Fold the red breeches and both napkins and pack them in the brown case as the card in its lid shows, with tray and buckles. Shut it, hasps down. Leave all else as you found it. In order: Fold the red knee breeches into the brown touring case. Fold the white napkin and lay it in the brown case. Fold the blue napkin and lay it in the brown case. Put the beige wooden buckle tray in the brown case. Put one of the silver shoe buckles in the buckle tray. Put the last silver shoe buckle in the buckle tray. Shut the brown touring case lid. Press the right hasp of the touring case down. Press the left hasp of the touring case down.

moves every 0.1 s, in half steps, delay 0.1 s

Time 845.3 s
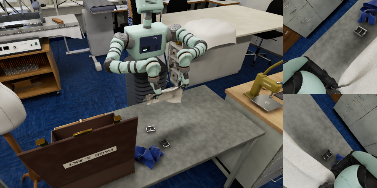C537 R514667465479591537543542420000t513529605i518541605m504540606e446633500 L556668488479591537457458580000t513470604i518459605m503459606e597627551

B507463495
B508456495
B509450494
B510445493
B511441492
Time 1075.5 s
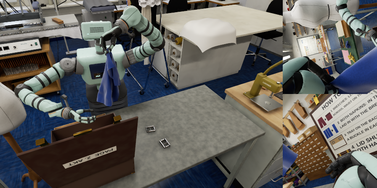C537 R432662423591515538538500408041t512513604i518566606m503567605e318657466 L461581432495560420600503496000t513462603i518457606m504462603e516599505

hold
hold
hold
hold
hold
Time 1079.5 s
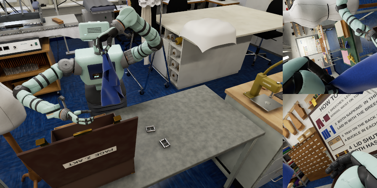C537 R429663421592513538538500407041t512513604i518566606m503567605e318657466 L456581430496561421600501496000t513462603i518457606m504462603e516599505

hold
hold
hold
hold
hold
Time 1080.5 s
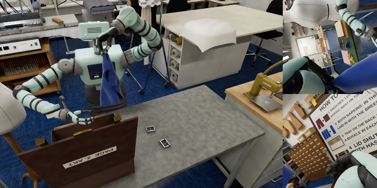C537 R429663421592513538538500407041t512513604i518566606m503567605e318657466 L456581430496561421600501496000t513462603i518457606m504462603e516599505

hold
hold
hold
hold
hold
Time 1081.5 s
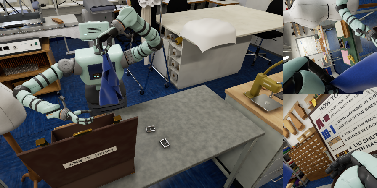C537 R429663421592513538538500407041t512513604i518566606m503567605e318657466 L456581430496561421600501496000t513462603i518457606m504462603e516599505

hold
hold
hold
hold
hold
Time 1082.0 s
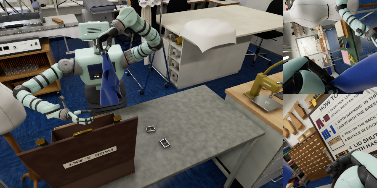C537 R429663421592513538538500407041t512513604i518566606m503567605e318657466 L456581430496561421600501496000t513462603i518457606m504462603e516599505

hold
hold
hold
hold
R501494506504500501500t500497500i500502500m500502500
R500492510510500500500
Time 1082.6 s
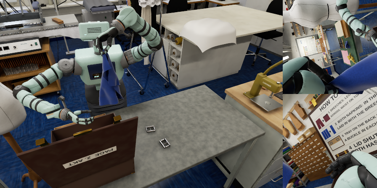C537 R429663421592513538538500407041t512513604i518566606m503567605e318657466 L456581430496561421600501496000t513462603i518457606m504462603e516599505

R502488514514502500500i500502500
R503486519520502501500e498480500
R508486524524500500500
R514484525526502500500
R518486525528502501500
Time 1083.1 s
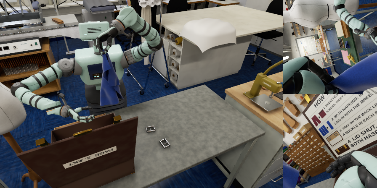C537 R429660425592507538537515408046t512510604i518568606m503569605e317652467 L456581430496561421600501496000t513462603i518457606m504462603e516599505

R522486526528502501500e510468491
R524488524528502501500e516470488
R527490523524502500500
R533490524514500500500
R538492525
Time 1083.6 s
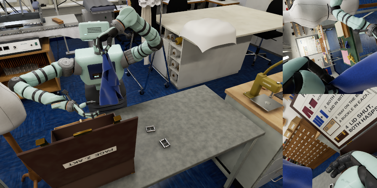C537 R435657431593497537535539415046t512510604i518568606m503569605e320641465 L456581430496561421600501496000t513462603i518457606m504462603e516599505

R539494523
R537494522
R530494517
R520496512
hold
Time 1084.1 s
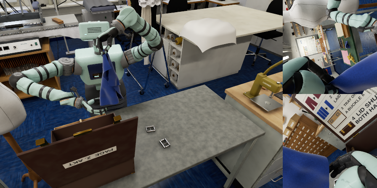C537 R445656436593496537536541416046t512510604i518568606m503569605e328632460 L456581430496561421600501496000t513462603i518457606m504462603e516599505

R501496504
hold
hold
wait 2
R503496505
hold
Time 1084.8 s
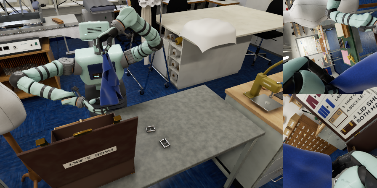C537 R446656437593496537535541416046t512510604i518568606m503569605e329631460 L456581430496561421600501496000t513462603i518457606m504462603e516599505

R503496505
hold
hold
hold
R501500504t501506500i500495500m500494500
Rt501512500i500489500m500489500
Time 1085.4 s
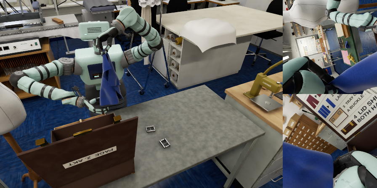C537 R447656437593496537535541416046t512510604i518568606m503569605e330630460 L456581430496561421600501496000t513462603i518457606m504462603e516599505

R501500506t500512500i500488500m500488500
R501502506t500509499i500494499m500497500
R501502506t500499500i500498500m500499500
R501500506t500501500i500499500m500499500
Rt501512497i500490498m500494499
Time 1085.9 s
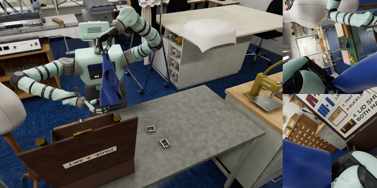C537 R447658438593496537535541416025t513521604i518557605m503559605e330631459 L456581430496561421600501496000t513462603i518457606m504462603e516599505

Rt500501500i500498500m500498500
Rt500505499i500496499m500498499
Rt499496501i500504501m500501500
Rt500499501i500499501m500498501
Rt500502501i500497501m500496501
Ri500495500
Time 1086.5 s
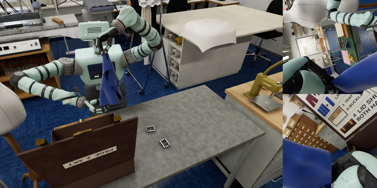C537 R447658438593496537535541416017t513525604i518553606m503555605e330631459 L456581430496561421600501496000t513462603i518457606m504462603e516599505

Rt500505500i500493499m500494499
Rt500505500i500494500m500494500
Rt500505500i500495500m500495500
Rt500504500i500495500m500495500
Rt500505500i500494499m500494500
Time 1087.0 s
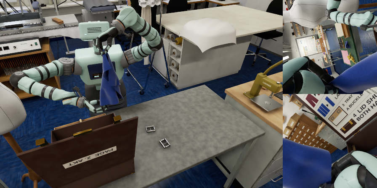C537 R447658438593496537535541416002t513531605i518545606m503546606e330631459 L456581430496561421600501496000t513462603i518457606m504462603e516599505

Rt500505500i500494499m500494500
Rt500506500m500494500
Ri500497499m500498499
Rt502519493i498487495m501493496
Rt504533483i496478489m502488493
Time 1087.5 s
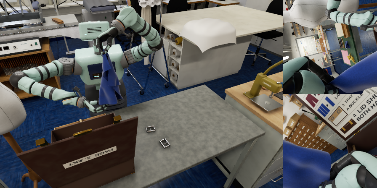C537 R447658438593496537535541416000t513532606i519543606m503542607e330631459 L456581430496561421600501496000t513462603i518457606m504462603e516599505

Rt505540474i495472483m502485490
hold
Rt506538476m503486492
hold
hold
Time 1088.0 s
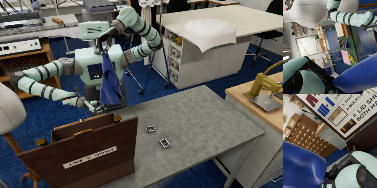C537 R447658438593496537536541416000t511537604i518540605m503541606e330631459 L456581430496561421600501496000t513462603i518457606m504462603e516599505

hold
R502498502
hold
hold
hold
hold
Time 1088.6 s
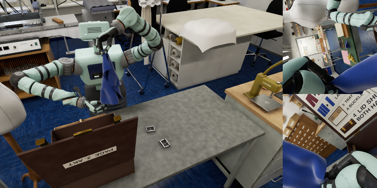C537 R447658438593496537535541416000t511537604i518540605m503541606e330631459 L456581430496561421600501496000t513462603i518457606m504462603e516599505

hold
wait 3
R494494499497500504500 L505500505502498500500
R487492496494498509500 L511502508
R479490492490496512500 L516506511504496499500
R473484489485494516500 L522510512506494499500
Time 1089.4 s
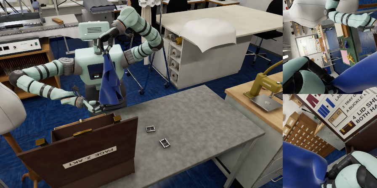C537 R445657437592502538535539415000t511537604i518540605m503541606e329629460 L458582431497562422600501497000t513462603i518457606m504462603e517599505

R470482485483494519500 L526514512508492499500
R466480482480494521500 L526518512510490500500
R468476483480492523500 L526518512510490500500
R470476483480492525500 L524520512510492500500
R470474485478492523500 L523522510510492500500
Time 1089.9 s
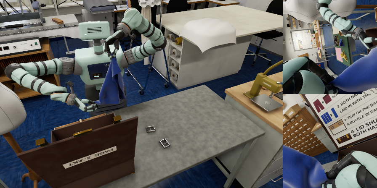C537 R436653432587526542533530411000t511537604i518540605m502541606e325621466 L465588433504568427600500506000t513462603i518457606m504462603e522600508

R472472485478492523500 L521524510510492502500
R476472488480492523500 L519526509510494502500
R478472488480492523500 L519526509510494502500
R478470488480492523500 L519526509508492501500
R480470488480490523500 L515528509508492499500
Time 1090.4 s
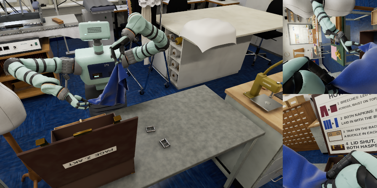C537 R428647427575552540535520408000t511538604i518540605m502541606e324615470 L470596435508575434599501513000t513462603i518457606m504462603e527603511

R480470488478492525500 L515528509510494500500
R480470488478492523500 L513526506510494502500
R481470491480492523500 L513528506510492502500
R485468491480492523500 L511530506510492502500
R487466492480492523500 L509530506510494502500
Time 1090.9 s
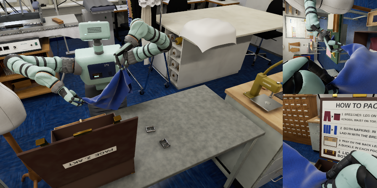C537 R422640423558575532539509408000t511538604i518540605m502541606e325610471 L474605437512580441598500520000t513462603i518457606m504462604e530605513

R487468494480492525500 L509528506508494501500e507506505
R487468494480494525500 L508530503508492503500e507506505
R489466492482494525500 L506532503510492504500
R491466492482494525500 L505532505510492502500
R495466495482494525500 L504534503508492501500
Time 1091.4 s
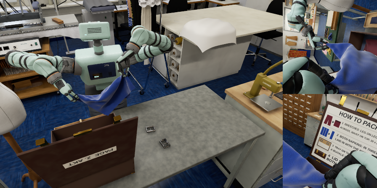C537 R417632420537591519544502410000t510538604i518539605m502542607e329605472 L476614437514585449596500527000t513462603i518457606m504462604e533608515

R497466495484494526500 L502534500508494503500
R499468496484494526500 L500534502510494504500
R500466498481496527500 L498534502510492504500
R500466498483496528500 L494534499508492503500
R500468498483496528500m503483489 L492534499508492503500
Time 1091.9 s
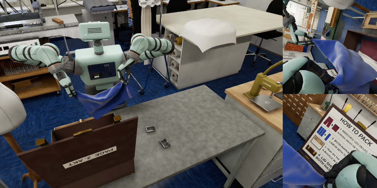C537 R416624417512599505548498412000t510539604i518539605m502542607e336599472 L476625437515589457594501534000t513462603i519457606m504462604e535611515

R502468498483496528500 L490534498510494502500
R504468499483496528500 L490534496510494504500
R506468499483496528500 L488532496508492503500
R508468501483496528500 L487532496508492503500
R512470504484496526500e539474509 L483534495508492503500
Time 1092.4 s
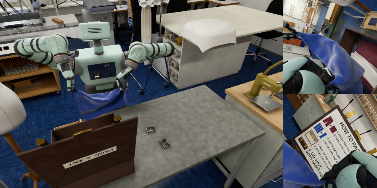C537 R416616416486598489552498415000t509539604i518538604m502544608e345592473 L474635436515593466592500540000t513462603i519457606m504462604e535613512

R513474504484496526500 L481532493508492503500
R512474502481496527500 L479530492507494505500
R514474502481496527500 L479530492507494505500
R515476505483496528500 L479528492508492503500
R517476505484496526500 L475528492508492503500e483502481
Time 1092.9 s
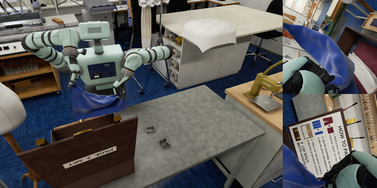C537 R420608415462589473556498417000t509539604i518537604m502544608e355586476 L468645434513596474589500546000t513462603i519457606m504462604e532615508

R519478505484496526500 L473526491507492505500
R519480507486496524500 L473520493507494505500
R517482507487496520500t510534478i496480486 L477516494506494503500
R512488504489498516500 L483512493504496503500
R506492503492500511500i496480487 L488508496502498502500
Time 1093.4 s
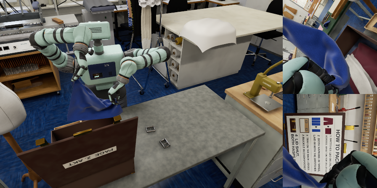C537 R424603416445574460559500419000t507539603i517535603m502546609e365583478 L462652431511598482586500552000t513462603i519457606m504462604e528616503

R504496503 L492504499
L495498503500498500500
hold
hold
Rt513533479 L500496502
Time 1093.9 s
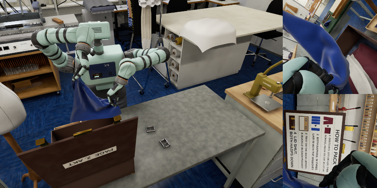C537 R425603416443571458559500419000t505541602i516530600m502547609e368582479 L461653431511598482585500553000t513462604i518457606m504461604e527617502

Ri499491493
R498498502
R496498501i499493494 L498496500
hold
hold
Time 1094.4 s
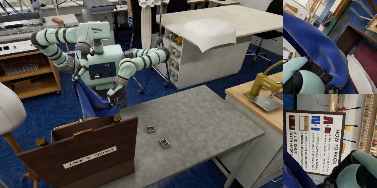C537 R425603416443571458559500419000t505543602i515523596m502548609e367582478 L461653430511598482585500553000t513462604i518457606m504461604e527617501

L499498504
Rt512530481i499494496
hold
Lt505469480i496525486m500508494
Ri498492493 Lt502484491i498512494m500498498
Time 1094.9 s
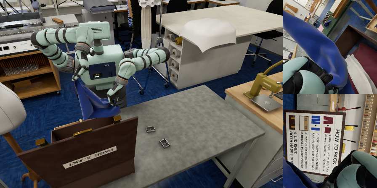C537 R425603416443571458559500419000t505544602i516525598m502548609e367582478 L461653430511598482585500553000t513462604i518457606m504461604e527617501

Lt500507500i499493499m499485501
Lt499520501i500488499m499481501
Ri499494496 Lt500522501i500482499m499481501
Lt500517501m500489501
Lt500506500i500493500m500496500
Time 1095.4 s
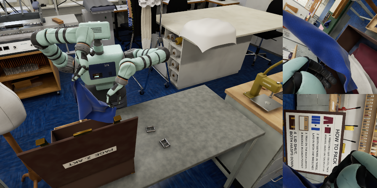C537 R425603416443571458559500419000t505544602i515525597m502548609e367582478 L461653430511598482585500553025t513479604i518442605m503441605e527617501

Ri499491493
Lt500499500m500501500
Li500501500
hold
hold
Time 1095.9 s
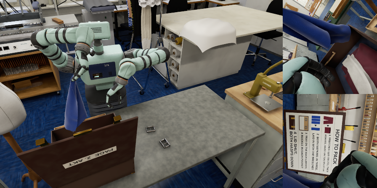C537 R425603416443571458559500419000t505544602i516524597m502548609e367582478 L461653430511598482585500553030t513482604i518439605m503440605e527617501

Ri499493495
hold
hold
Ri498491493 L497498504
hold
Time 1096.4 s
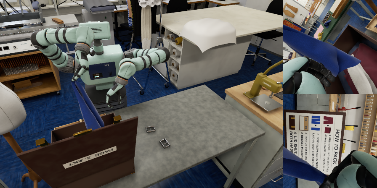C537 R425603416443571458559500419000t505544602i516526598m502548609e367582478 L461653430511598482585500553030t513482604i518439605m503440605e527617501

hold
hold
hold
L500496502t500501500i500499500m500498500
L503490505502496500500t500507500i500493500m500493500
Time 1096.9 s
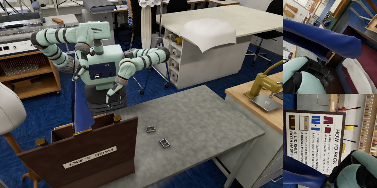C537 R425603416443571458559500419000t505544602i515524597m502548609e367582478 L461653431511598482585500553030t513482604i518439605m503440605e527617501

L509484510504490503500m500493500
L514478514505484505500t500506500
L519472519507480505500
L519472517511476508500m500499500
L514478514512474510500
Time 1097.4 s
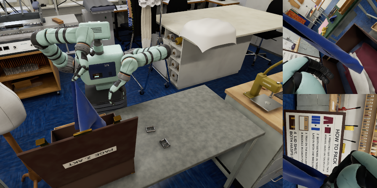C537 R425603416443571458559500419000t505544602i515524596m502548609e367582478 L465648434509599489577500564044t513489604i518433605m503432605e529614505

L507488509512474514500
L501496504513476518500
L500500502513478520500
L500502502511480522500
L499504504511480522500
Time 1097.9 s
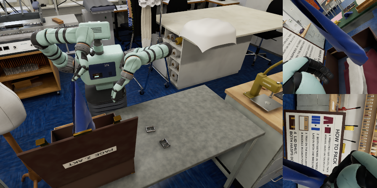C537 R425603416443571458559500419000t505544602i515524596m502548609e367582478 L466647435493600502560503580045t513489604i518432605m503432605e530612508

L499504504512478522500
L500506502512478522500
R497496504 L500506502512480522500
L500508502512480522500e509504508
L500508502511478522500e507502507
